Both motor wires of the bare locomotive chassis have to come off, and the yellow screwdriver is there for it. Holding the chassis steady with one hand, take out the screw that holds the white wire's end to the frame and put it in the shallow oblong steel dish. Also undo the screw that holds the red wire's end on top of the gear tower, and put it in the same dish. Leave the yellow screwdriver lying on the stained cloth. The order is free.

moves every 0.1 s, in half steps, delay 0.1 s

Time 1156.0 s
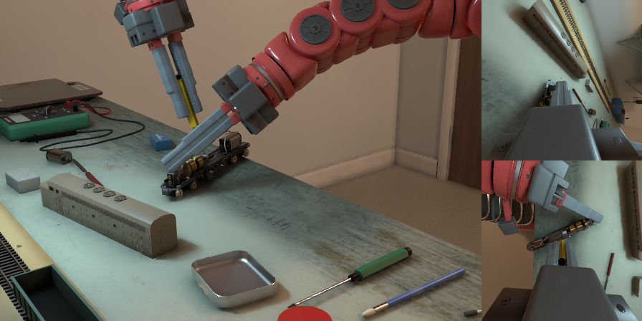C519 R482554448529594485418517446010e496453466 L475565425422557473439422512000e578519444

R503500500492474504500
R503500500496484502500
hold
hold
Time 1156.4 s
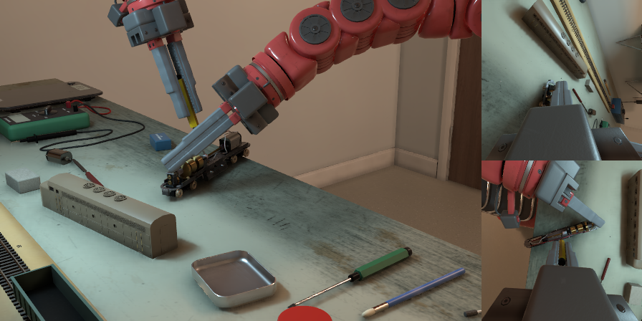C519 R482554448530594485425513436010e495453467 L475565425422557473439422512000e578519444

hold
R503500500496484502500
R503500500492472504500
R504500501492474504500
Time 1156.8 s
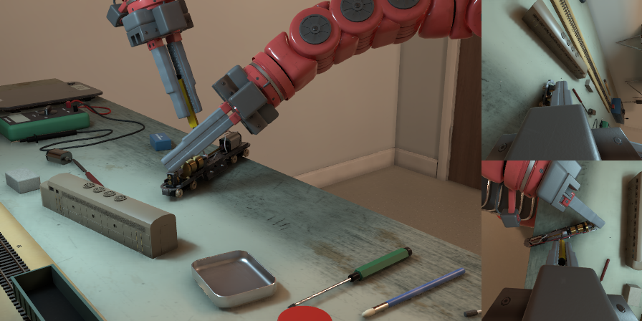C519 R482554448530594485426512434010e495453467 L475565425422557473439422512000e578519444

R504500501495484503500
hold
hold
hold
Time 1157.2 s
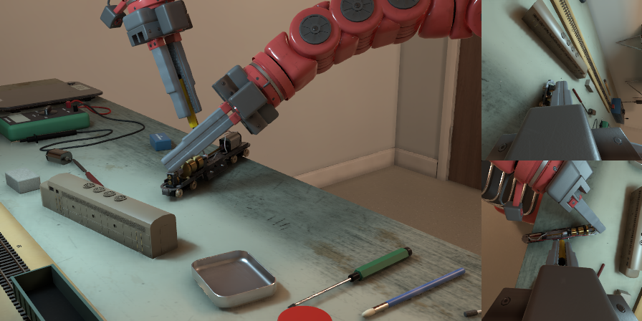C519 R482554448529594484434508425010e495453467 L475565425422557473439422512000e578519444

hold
R504500501496486502500
R504500501492472504500
R504500501492474504500
